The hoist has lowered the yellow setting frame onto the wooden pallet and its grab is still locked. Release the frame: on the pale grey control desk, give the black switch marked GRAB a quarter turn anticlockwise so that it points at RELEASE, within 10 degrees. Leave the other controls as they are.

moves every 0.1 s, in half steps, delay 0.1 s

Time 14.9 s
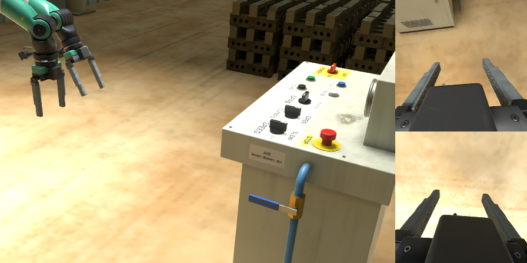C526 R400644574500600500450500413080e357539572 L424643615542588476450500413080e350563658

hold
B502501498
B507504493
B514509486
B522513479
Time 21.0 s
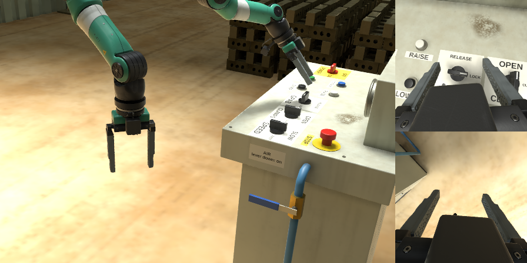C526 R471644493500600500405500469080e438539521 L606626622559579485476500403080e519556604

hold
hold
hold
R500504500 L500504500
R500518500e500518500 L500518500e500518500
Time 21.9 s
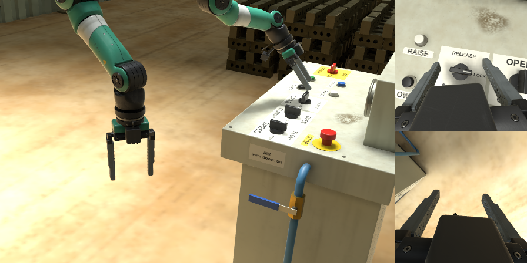C526 R471652493500600500405500469080e438548521 L606635623559580486476500403080e520563604

R501540499e501542499 L500538500e497546500
R501522499e501524499 L500520500e497526500
hold
hold
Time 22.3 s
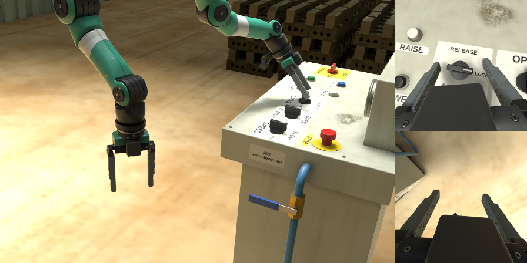C526 R471657493500600500405500469080e438553521 L606640623559580486476500403080e520569604

hold
L496508501499510501500
R500500500 L494514503500520503492
L494518506501526504500
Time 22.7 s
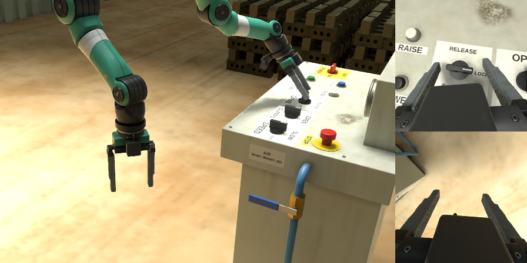C526 R471657493500600500405500469080e438553521 L605641623557580482471500404080e521568606

L496518504501528504482
L496518504501528504500
L499514504501526504500
L499508501
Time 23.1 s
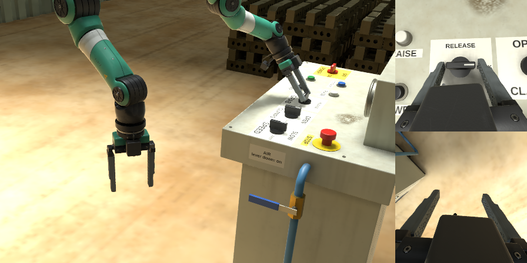C526 R471657493500600500405500469080e438553521 L604645624551581473454500411062e530561613

hold
hold
L500500500500500500480
hold
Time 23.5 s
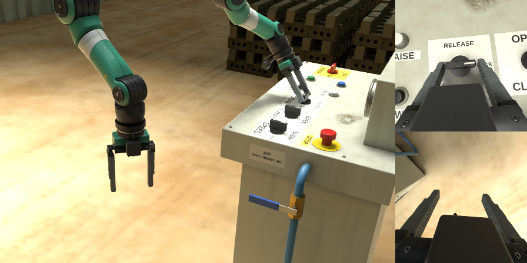C526 R471657493500600500405500469080e438553521 L604645624550582472452500412056e532559614

hold
hold
hold
L500500500500492500500
L501500501500480500500
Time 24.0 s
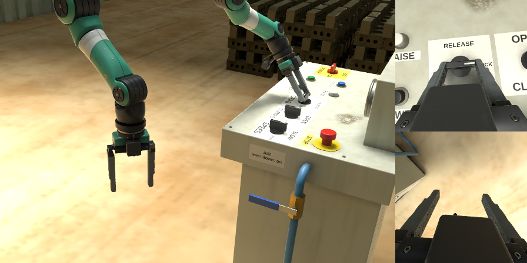C526 R471657493500600500405500469080e438553521 L604645624550582473453500412052e531560614

L501500501500468500500
L501500501500462500500
L501500501500458500500
L501500501500456497500
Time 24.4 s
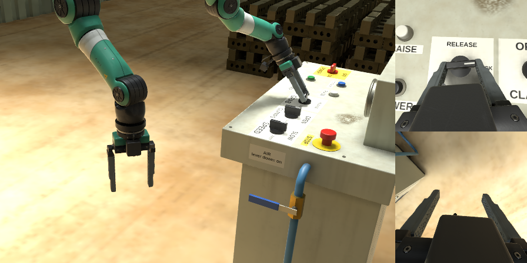C526 R471657493500600500405500469080e438553521 L605645624555582485474500404052e523567607

L501500501500456497500
L501500501500456497500
L501500501501456499500
L501500501501458499500
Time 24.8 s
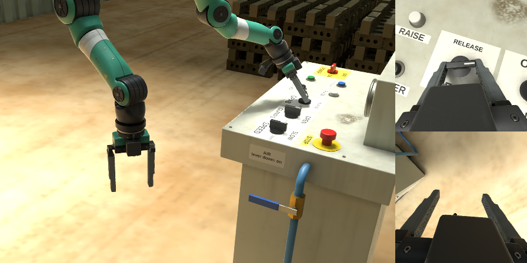C526 R471657493500600500405500469080e438553521 L605645624557582499499500400052e518571600

L501500501501458499500
L501500501501458499500
L501500501501458499500
L501500501501458499500
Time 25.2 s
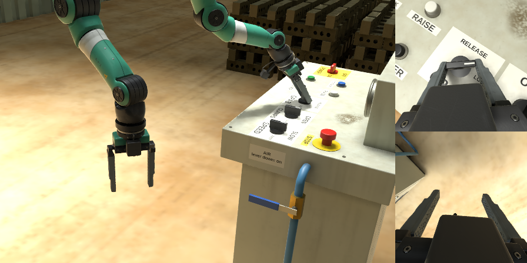C526 R471657493500600500405500469080e438553521 L605645624555582515527500404052e517572596

L501500501500456500500
L501500501500456500500
L501500501500458500500
L500502500500458500500
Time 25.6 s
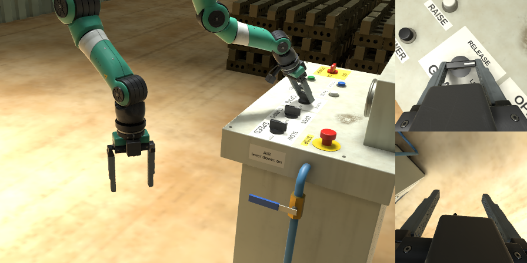C526 R471657493500600500405500469080e438553521 L605645624549582530553500415052e520571593

L500502500500458500500
L500502500500456500500
L500502500499456501500
L500502500499458501500
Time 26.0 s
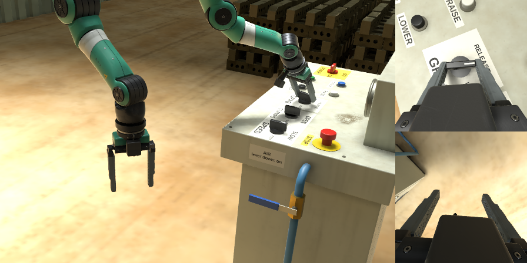C526 R471657493500600500405500469080e438553521 L605645625538581545577500436052e528567591

L500502500499466501500
L500502500499474501500
hold
hold
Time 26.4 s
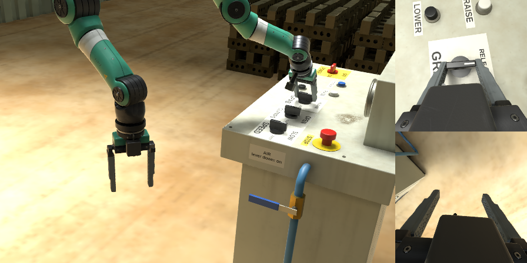C526 R471657493500600500405500469080e438553521 L605645625529581551587500450052e536562590

hold
L500502500499500501514
hold
hold
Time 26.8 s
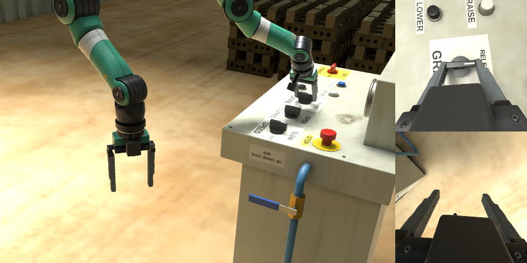C526 R471657493500600500405500469080e438553521 L605645625529581551587500451064e536562590

L500500500
L499500499499502501514
L499494499500510500500
L496486499501522499500
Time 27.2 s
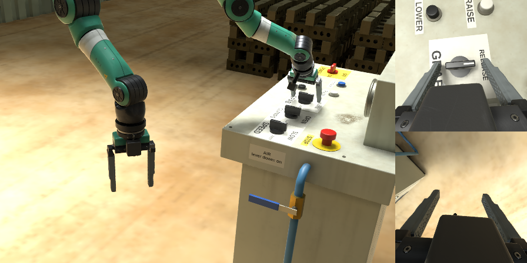C526 R471657493500600500405500469080e438553521 L605644625529582550586500449080e535563590

L490476499504534496500
L482470499506540494500
L470466499506540494500
L460464500506540494500
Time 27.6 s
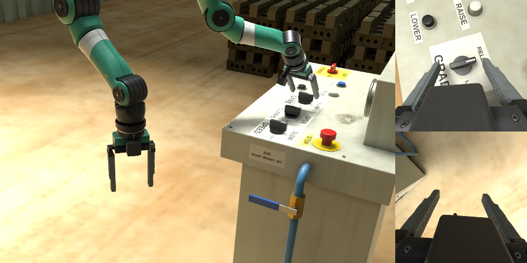C526 R471657493500600500405500469080e438553521 L602639625542579543572500431080e518572590

L445462501506542494500
L428462504506542494500
L408462507506540494500
L400464510504538493500
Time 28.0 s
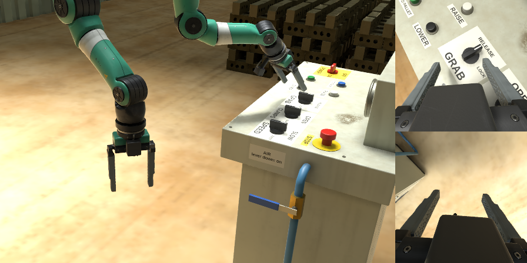C526 R471657493500600500405500469080e438553521 L589632625555577533551500414080e497577589

L402468510503532494500
L417476510503524494500
L449486506503514497500
L477494503
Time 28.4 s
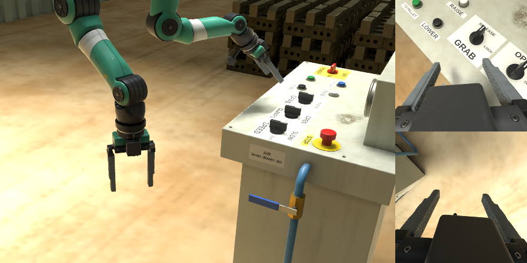C526 R471657493500600500405500469080e438553521 L573627627562574524536500407080e482576583

hold
hold
hold
hold
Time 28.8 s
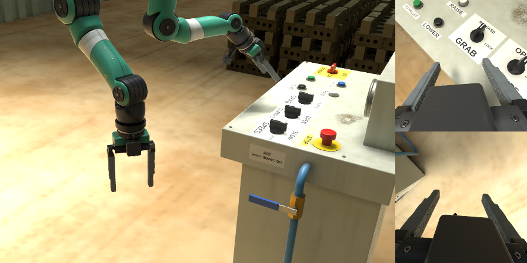C526 R471657493500600500405500469080e438553521 L573627627563574524535500407080e482576582

hold
hold
hold
hold
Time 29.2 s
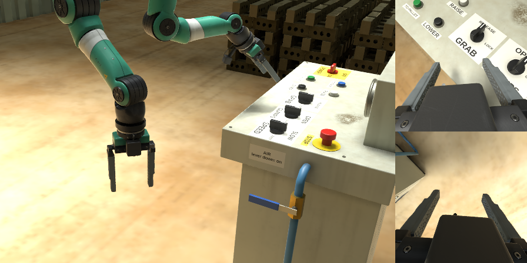C526 R471657493500600500405500469080e438553521 L573627627562574524536500407080e482576582

hold
hold
hold
hold
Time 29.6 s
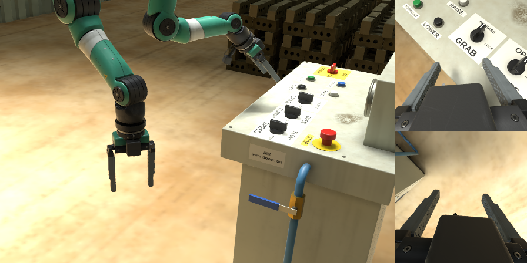C526 R471657493500600500405500469080e438553521 L573627627562574524536500407080e482576582

done
